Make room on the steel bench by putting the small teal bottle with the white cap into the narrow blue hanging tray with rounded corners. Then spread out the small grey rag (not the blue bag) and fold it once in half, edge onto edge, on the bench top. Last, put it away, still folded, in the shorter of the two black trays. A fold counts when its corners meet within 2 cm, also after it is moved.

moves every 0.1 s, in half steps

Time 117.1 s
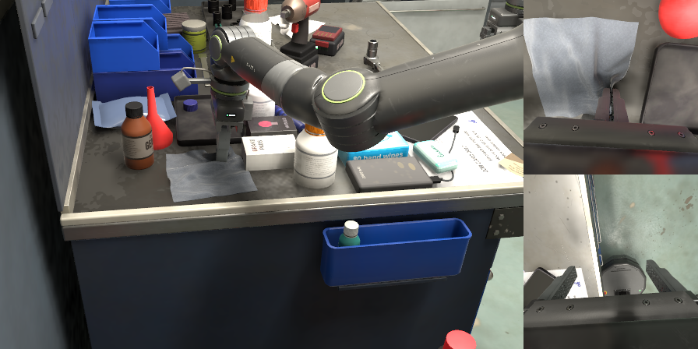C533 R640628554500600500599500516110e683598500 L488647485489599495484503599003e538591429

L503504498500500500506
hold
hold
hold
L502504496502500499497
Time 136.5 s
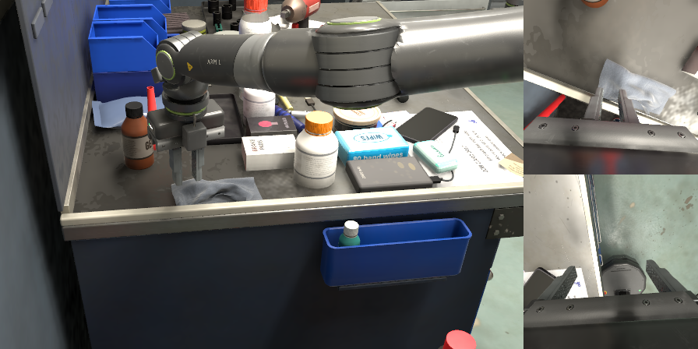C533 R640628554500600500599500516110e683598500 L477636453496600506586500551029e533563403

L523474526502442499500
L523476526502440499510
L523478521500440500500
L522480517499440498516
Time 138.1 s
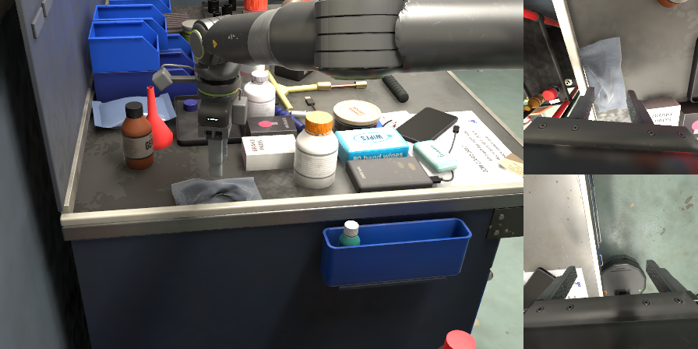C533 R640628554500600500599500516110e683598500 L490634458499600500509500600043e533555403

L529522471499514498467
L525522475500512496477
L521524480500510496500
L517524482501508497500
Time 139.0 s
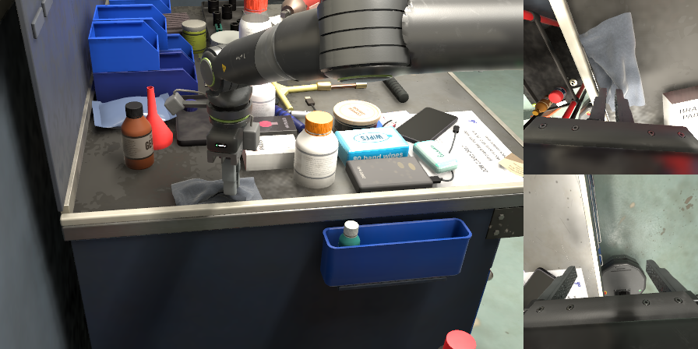C533 R640628554500600500599500516110e683598500 L495642453502600500519500598013e534554400

L502506496
L502514496
L505518497498500501500
L505516497
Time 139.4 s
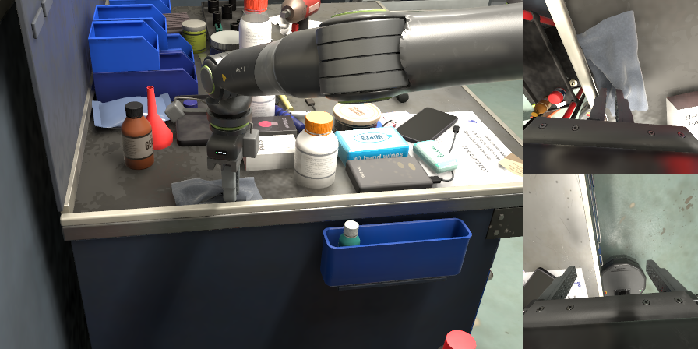C533 R640628554500600500599500516110e683598500 L495645453502600499519500598013e534560399

L503508498
L503500498
hold
L502496496500500500496
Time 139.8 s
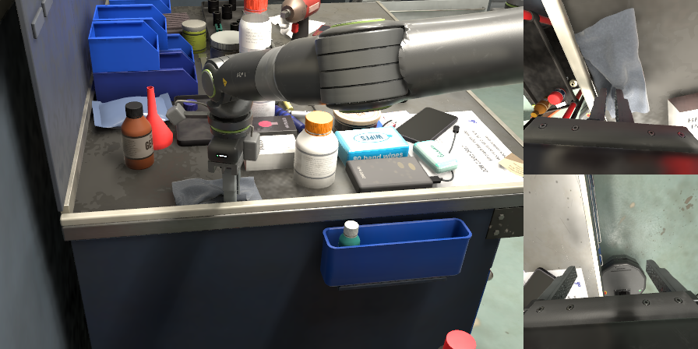C533 R640628554500600500599500516110e683598500 L495647453502600499519501598013e534562398

hold
hold
hold
L505496497501500502497
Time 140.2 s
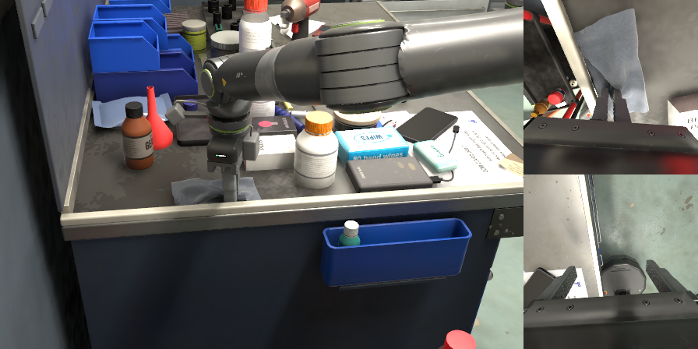C533 R640628554500600500599500516110e683598500 L495647453502600499519500598002e534563398

hold
L502498496500500500505
hold
L502498496500500500497
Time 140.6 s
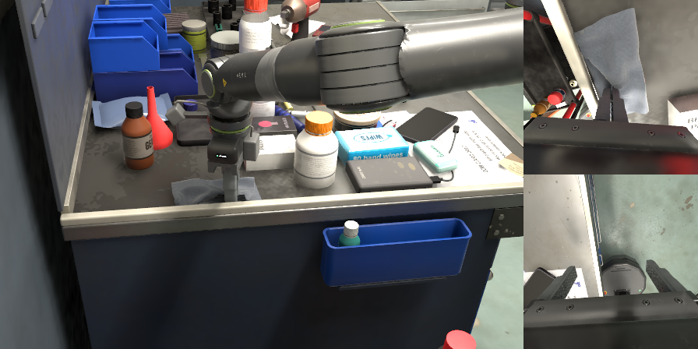C533 R640628554500600500599500516110e683598500 L495647453502600499519500598002e534563398

hold
hold
L503496498500500500505
hold
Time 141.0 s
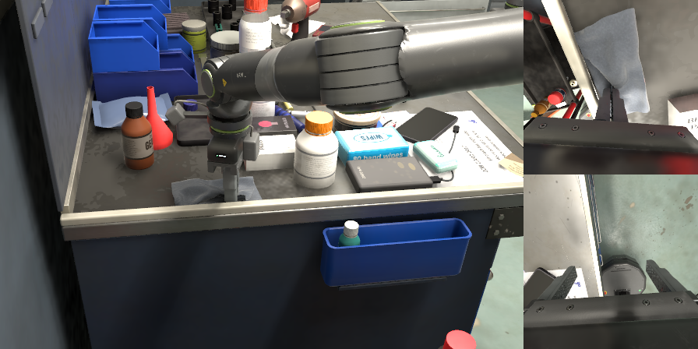C533 R640628554500600500599500516110e683598500 L495647453502600499519501598002e534563398

hold
L506490494500496500500
L508482490496488498500
L512478485491480496500
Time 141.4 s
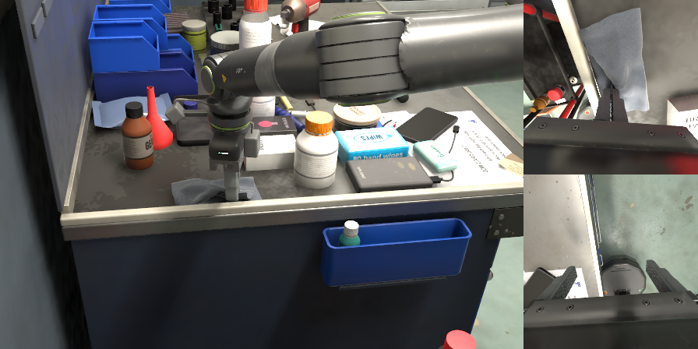C533 R640628554500600500599500516110e683598500 L495645452503600497513503599002e534560399

L513480480488474496500
L516486476488472496500
L516490473488472496500
L514494477492480498500
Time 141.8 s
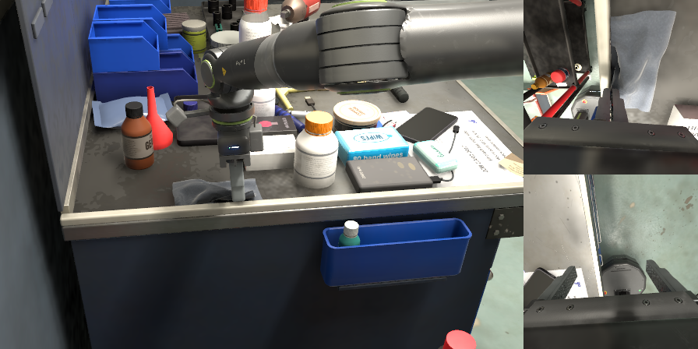C533 R640628554500600500599500516110e683598500 L498643448508599489493512599002e534558399

L508496486
L506496494500498500500
hold
hold
hold
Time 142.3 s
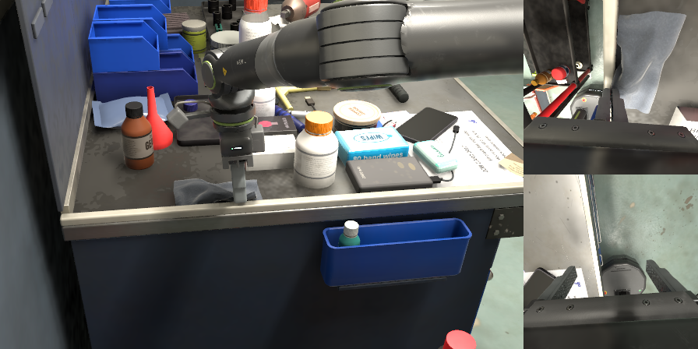C533 R640628554500600500599500516110e683598500 L498643447508599488491512599002e534556399

L510496501500494500500
L519498507503490501500
L519498512506490501500
L517498513507490503500
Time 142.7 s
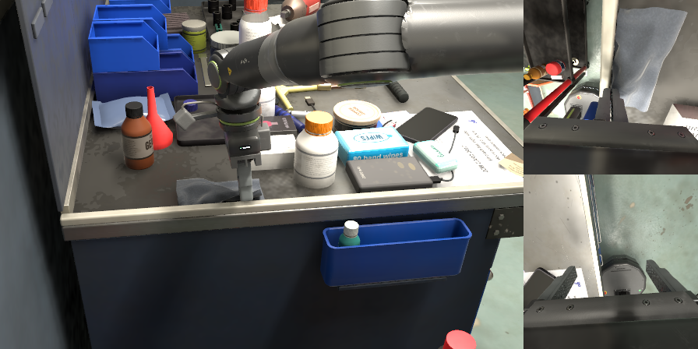C533 R640628554500600500599500516110e683598500 L501643449509599491485511598002e534555399

L511502514508492505500
L507506512508496505500
L505510504506498506500
L504516502508500505500
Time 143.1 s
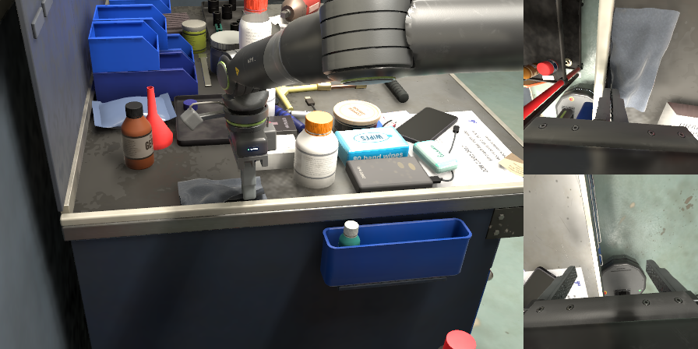C533 R641628554500600500599500516110e683598500 L502644451504600495481505598002e534554399

hold
R498500501 L504518502
hold
hold
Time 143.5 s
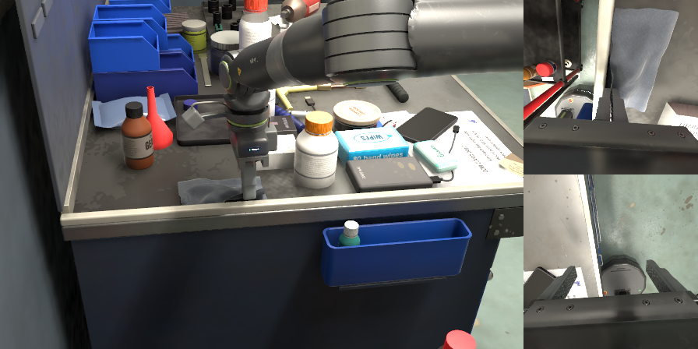C533 R641628554500600500599500516110e683598500 L502644451503600495481505598002e534555399

L503508501
L504500502
L504496507506502499500
R503498498 L505494511507504500500
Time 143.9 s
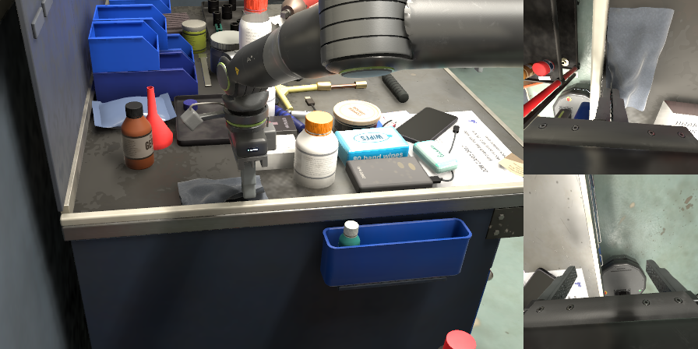C533 R640628555500600500599500515110e683598500 L502644453504600498482503598002e534552400

L505490504
hold
R505498497
R502498496
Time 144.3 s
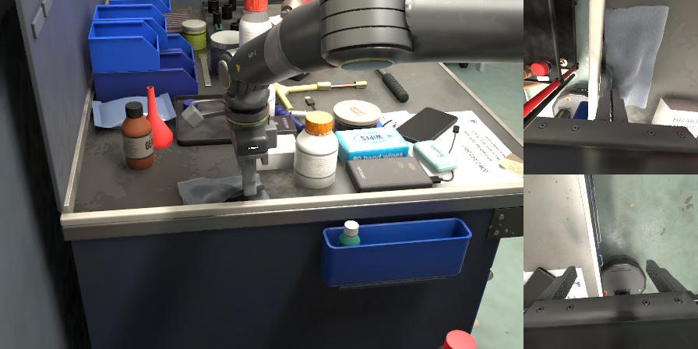C533 R641628554500600500599500516110e683598500 L502643453504600499482502598002e534550400

R502498499
L503498498
L502504496501500502500
L504510495
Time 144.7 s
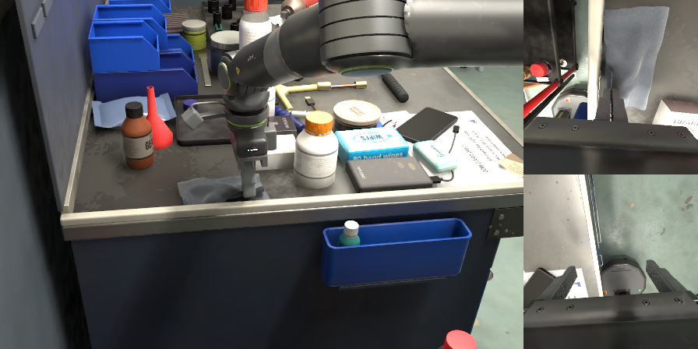C533 R640628555500600500599500516110e683598500 L502644453504600499483502598002e534552399

L504512495503500501500
R502500496 L502510496
L502504496501500502500
L503498498501500502510
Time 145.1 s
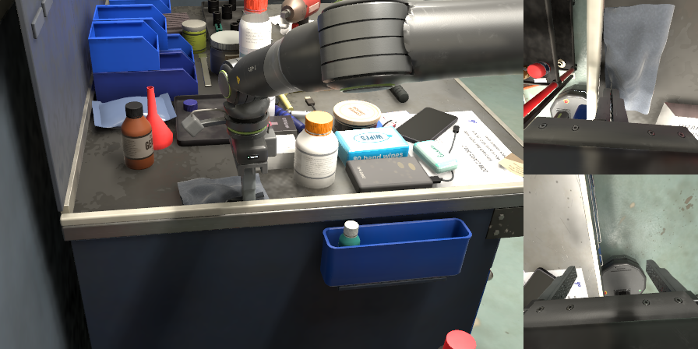C533 R640628554500600500599500516110e683598500 L502647453503600500483500598002e534556398

R503498498 L503496498501500502506
hold
hold
hold
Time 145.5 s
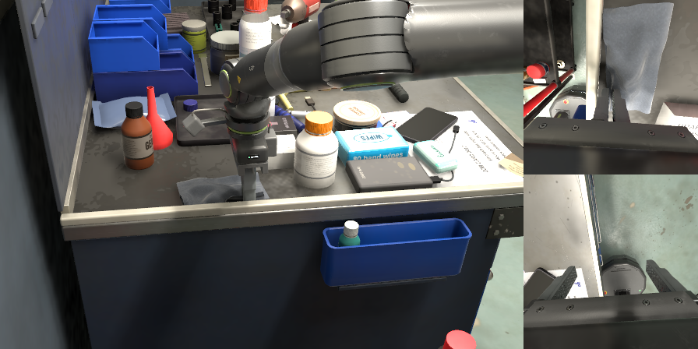C533 R640628554500600500599500516110e683598500 L502647453503600500483500598006e534556398

L504496495500500500507
hold
L502496496
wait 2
L502492496
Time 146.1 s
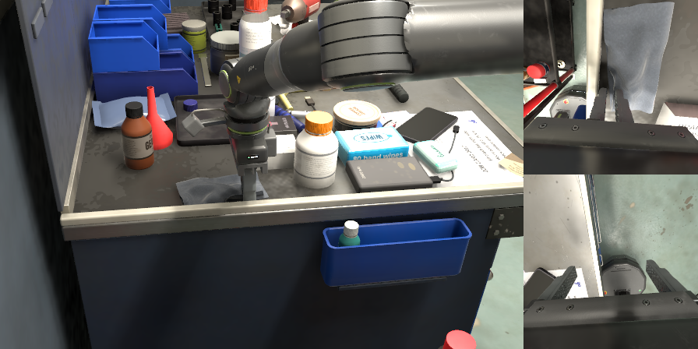C533 R640628554500600500599500516110e683598500 L502647453503600500483500598013e534556398

L502478496500502500500
L497462499500504500516
L487450506501504502500
L474444511499506503533
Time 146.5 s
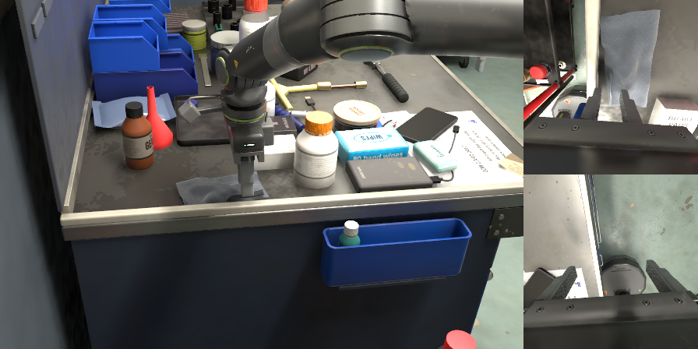C533 R640628554500600500599500516110e683598500 L501642454503600500484500599029e534546402

L462440519499508503500
L457444522500508504533
L464456518499506503500
L477468509499504503500
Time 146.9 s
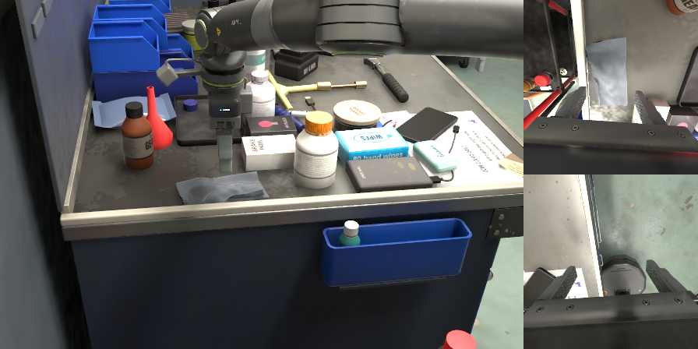C533 R640628554500600500599500516110e683598500 L491630459500600500490500599076e533551404

L492482502
hold
hold
hold
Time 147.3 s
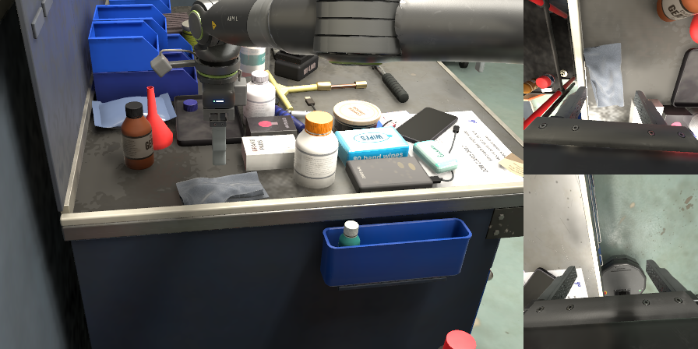C533 R640628554500600500599500516110e683598500 L489628461499600500491500600076e533552405

hold
L498504497500524500489
L490510499502548499476
L488516500503556501500
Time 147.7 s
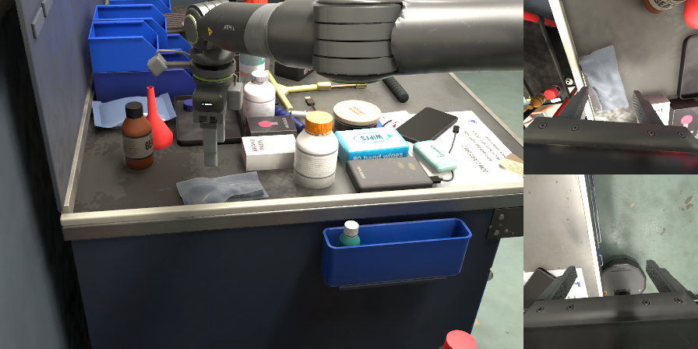C533 R640628554500600500599500516110e683598500 L487630461500600501515499599062e532557405

L488516500503560501470
L490514499501560502500
L488514500501560502486
L488516500501560502500
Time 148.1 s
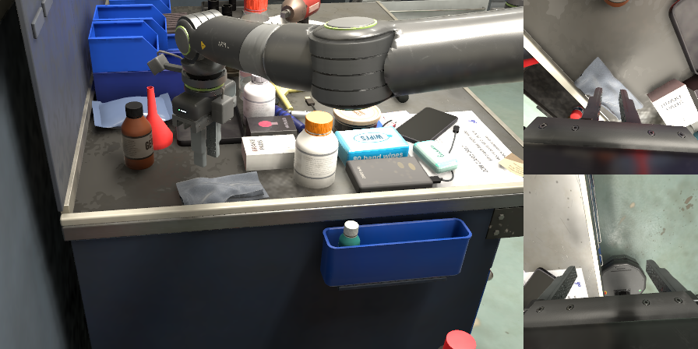C533 R640628554500600500599500516110e683598500 L483634462500600502557499582026e532565406

L489516502503560501488
L488516500502562499500
L488516500500560500493
L489522502501554502500
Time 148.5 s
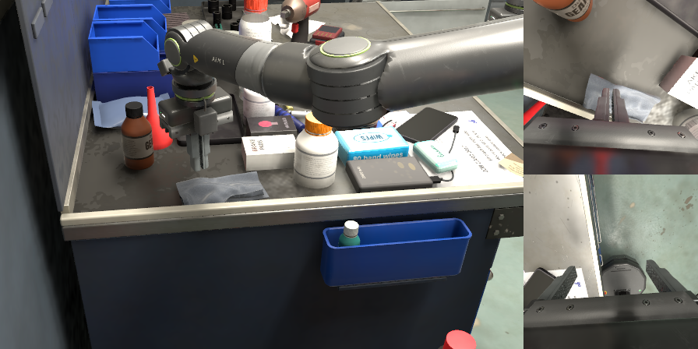C533 R640628554500600500599500516110e683598500 L480638463502600502588498548004e533573411

L491528501501546502500
L497528499501528502500
L501526497
L502524496
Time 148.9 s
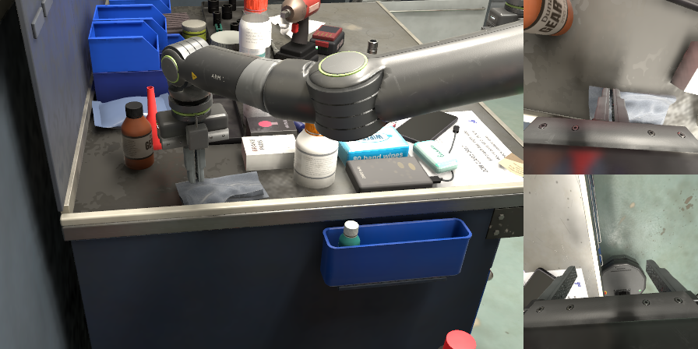C533 R640628554500600500599500516110e683598500 L479644463502600502595498532004e534579414

L505522497
L505514497
L505502497500500500514
L511502498
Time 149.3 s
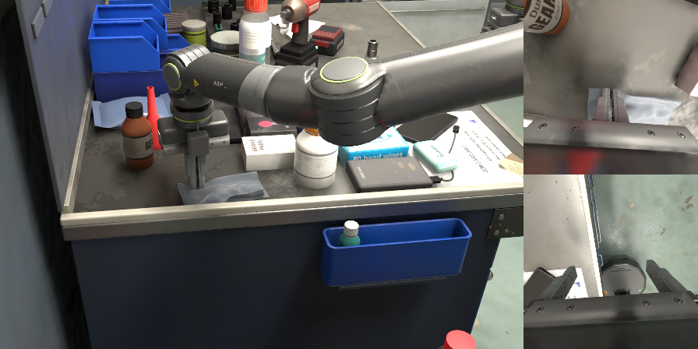C533 R641628554500600500599500516110e683598500 L479647463501600502595498532004e534581415

L515502502500500500528
L518502503
L520502502502500499534
L519502500
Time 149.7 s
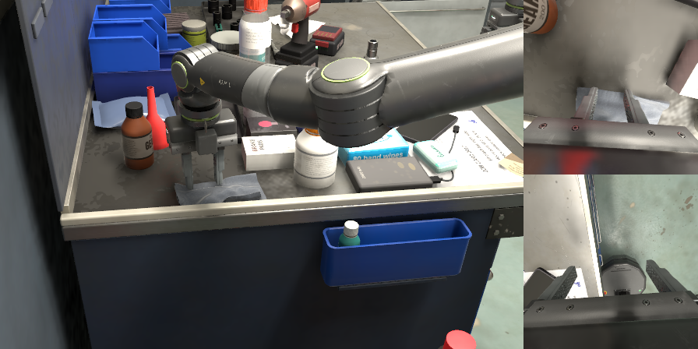C533 R641628554500600500599500516110e683598500 L482647464501600503595498532046e534580413

L517502501500500500519
L518502503
L518502503502498499515
L520502502
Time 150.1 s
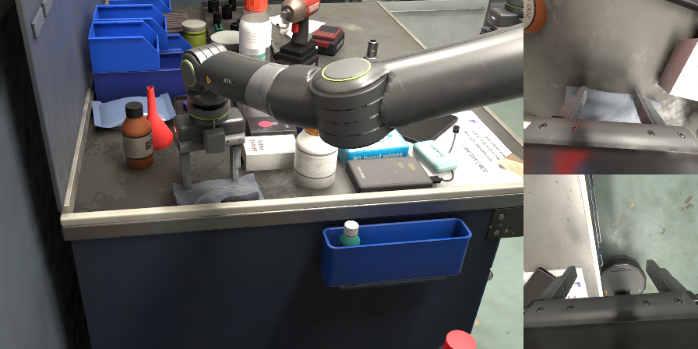C533 R640628554500600500599500516110e683598500 L485647465501600502595499532073e534580411

L519502500501500497514
L520502502
L520502502501500497515
L520502502
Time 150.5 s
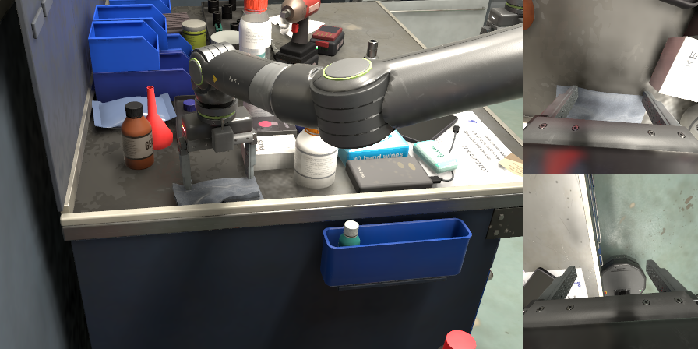C533 R640628554500600500599500516110e683598500 L489647466501600502595498532102e534579409

L517502501
L514502501502498499497
hold
L505500497501500497500
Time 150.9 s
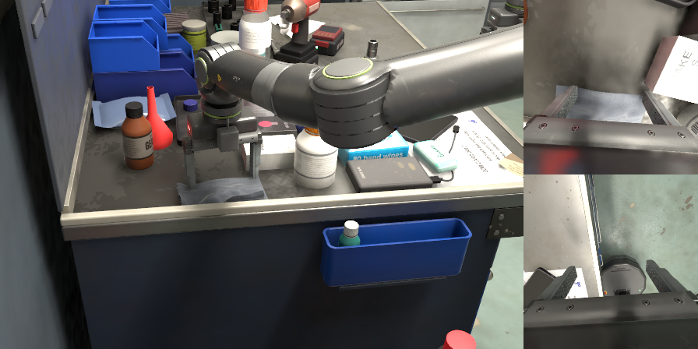C533 R640628554500600500599500516110e683598500 L490647467500600502595499532102e534578408

L505498497501500497496
L503482498501500497509
L502462496
L500442493501498502500
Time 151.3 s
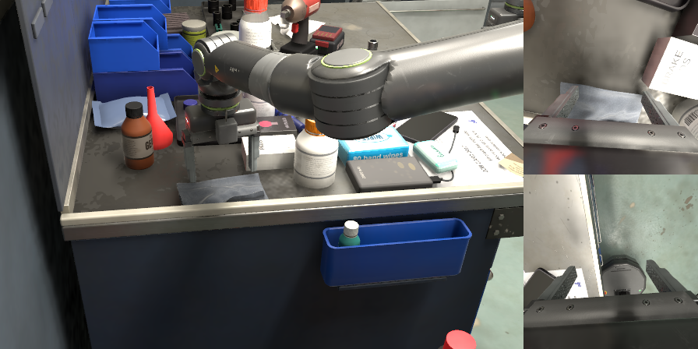C533 R640628554500600500599500516110e683598500 L490642467501600502595498532101e534575408

L497432488502496503500
L493438485502494503500
L494452487
L498472492501498502500
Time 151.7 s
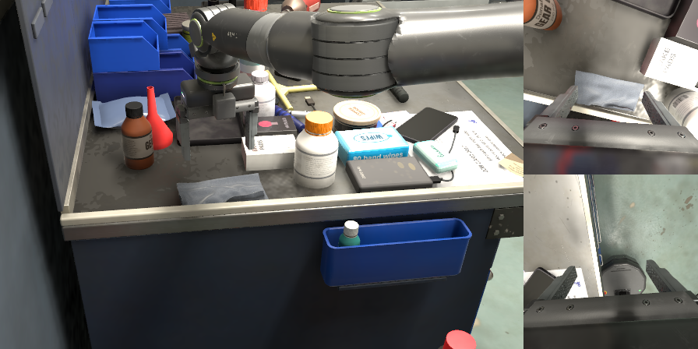C533 R640628554500600500599500516110e683598500 L488630465499600503594500535101e532561405

hold
hold
hold
L506514475499522498460
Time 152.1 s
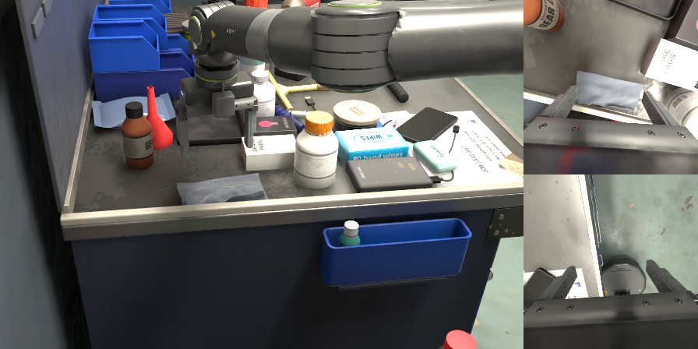C533 R640628554500600500599500516110e683598500 L488631465499600504594500533101e532559405

L507534458498546497460
L506544452498554497460
L505548455499550498460
L505542471500532500460
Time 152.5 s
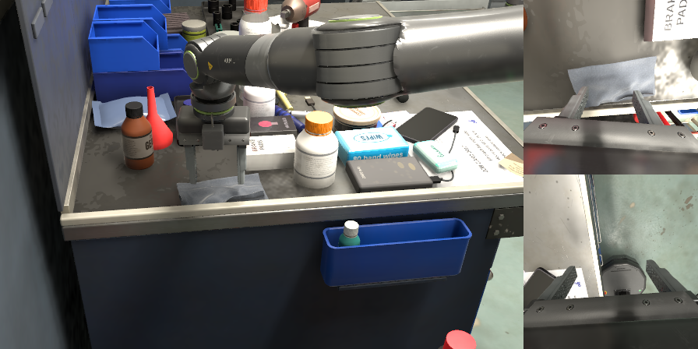C533 R640628554500600500599500516110e683598500 L489641455502600502600498497062e533562401

L504532488500512500460
L504528495498502501460
L503524498498500501464
L503514498500500500500
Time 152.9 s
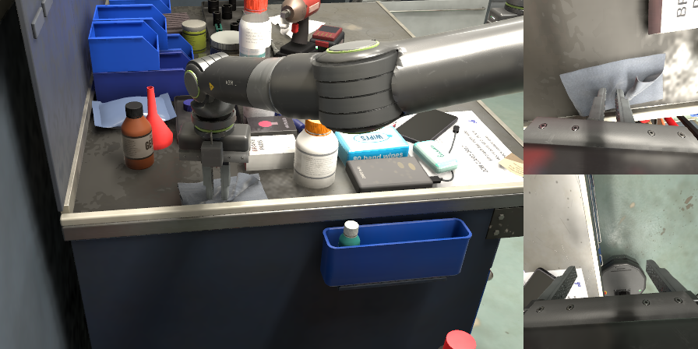C533 R640628554500600500599500516110e683598500 L489647455502600501600498494007e534570401

hold
L509502495500500500510
L513502494500500500521
L516502495
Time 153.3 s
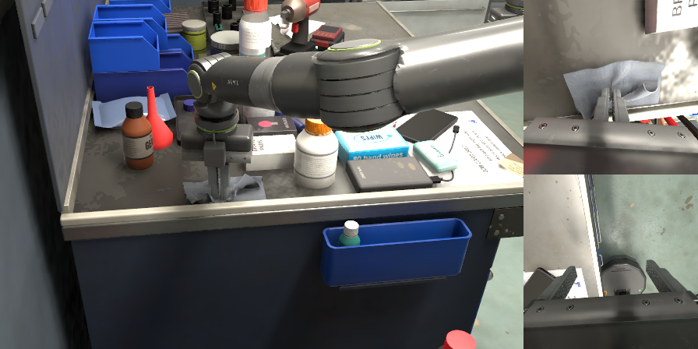C533 R640628554500600500599500516110e683598500 L490647455502600501600498493011e534569401

L517502497502500499531
L517502497
L516502495500498500514
L516502495
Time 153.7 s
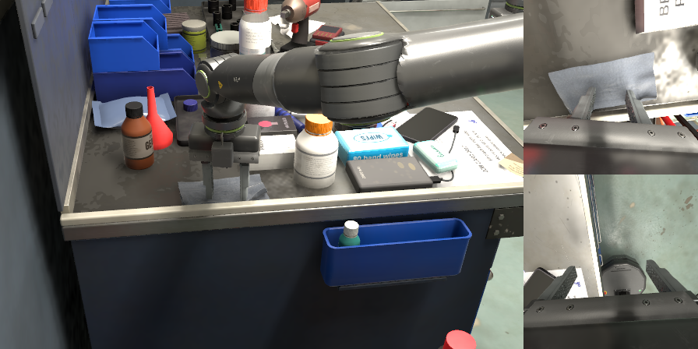C533 R640628554500600500599500516110e683598500 L493647455502600501600498494047e534567399

L514502496500500500510
L516502495
L516502495501500497511
L518502496
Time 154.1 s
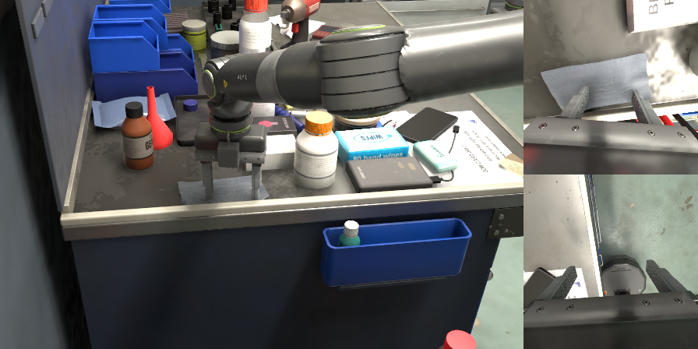C533 R640628554500600500599500516110e683598500 L495647455502600501600498493067e534564399

L516502495500498500511
L517502494
L515502493501500497500
L511500495
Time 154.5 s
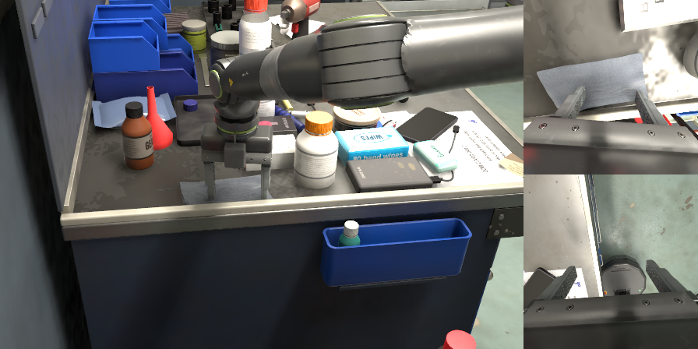C533 R640628554500600500599500516110e683598500 L497647454501600502600499493078e534561398

hold
L507502496
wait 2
L494502499498500501500
L484502501497502502500
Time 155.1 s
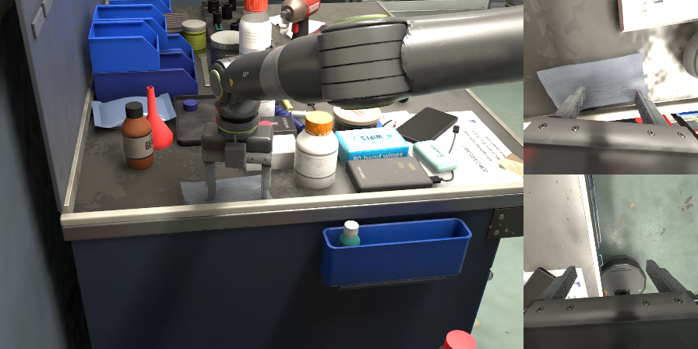C533 R641628554500600500599500516110e683598500 L497647455501600501600499493078e534562398

L476502503498502501500
L470502504498502501500
L468502506501504502500
L469502507501506502500
